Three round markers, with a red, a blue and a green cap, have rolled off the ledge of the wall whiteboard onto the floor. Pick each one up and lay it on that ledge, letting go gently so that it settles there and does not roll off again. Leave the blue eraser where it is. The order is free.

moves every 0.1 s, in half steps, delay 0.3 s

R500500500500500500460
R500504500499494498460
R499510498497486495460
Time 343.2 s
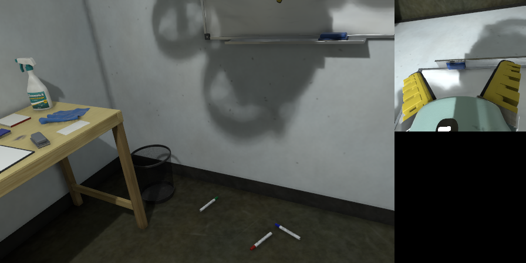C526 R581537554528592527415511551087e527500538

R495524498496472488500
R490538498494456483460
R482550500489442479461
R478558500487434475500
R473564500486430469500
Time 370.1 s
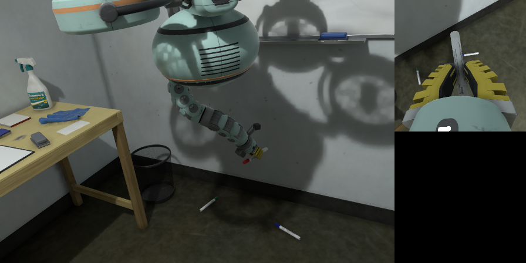C526 R538689563546580538563500423013e479625549

R500456500e500456500
R500456500e500456500
R500456500e500456500
R500456500e500456500
R500458500e500456500
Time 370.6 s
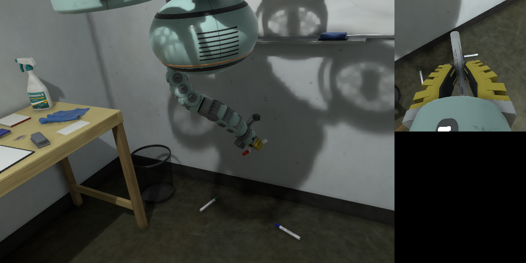C526 R538679563546580538563500423013e479615549

R500456500e500456500
R500456500e500456500
R500458500e500458500
R500456500e500458500
R500456500e500458500
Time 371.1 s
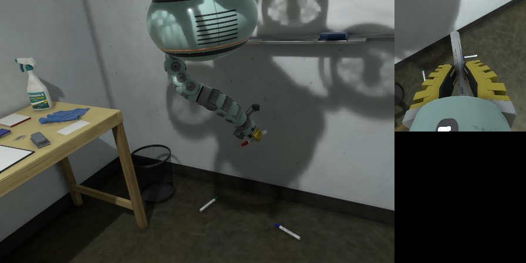C526 R538668563546580538563500423013e479604549

R500456500e500456500
R500458500e500458500
R501458502e500458500
R500458500e500458500
R500458500e500458500
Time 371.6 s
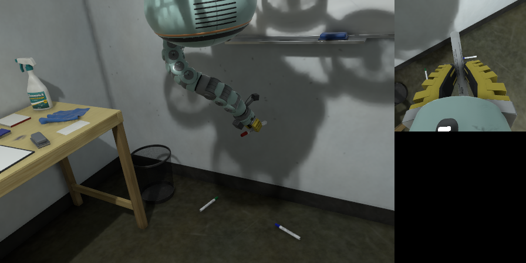C526 R538657563546580538563500423013e479593549

R500458500e500458500
R500460500e501460502
R500458500e500458500
R500460500e500458500
R500464500e503462501
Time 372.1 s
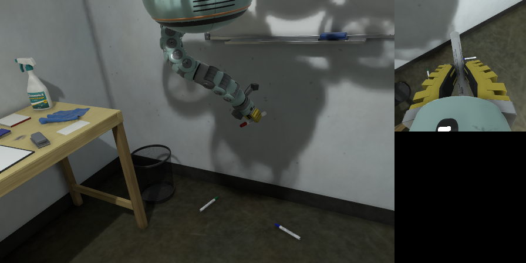C526 R538646563546580538563500423013e479582549

R500474500e505468504
R502482499e505478504
R500492500e501490502
hold
hold
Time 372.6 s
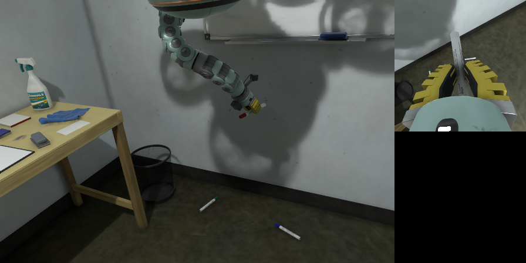C526 R538637563546580538563500423013e479573549

R515494508500504500500
R533490521500508500500
R562478538503514501500
R580466551504522503500
R590452557505530502500
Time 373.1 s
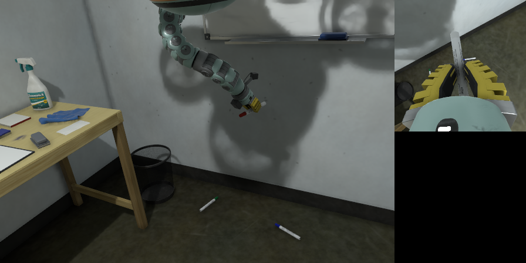C526 R538636563546580537563500422013e480572550

R586444557505534502500
R578434552505538502500
R576426547506542504500e544502576
R570416540507544501500e545496583
R561410536507544501500
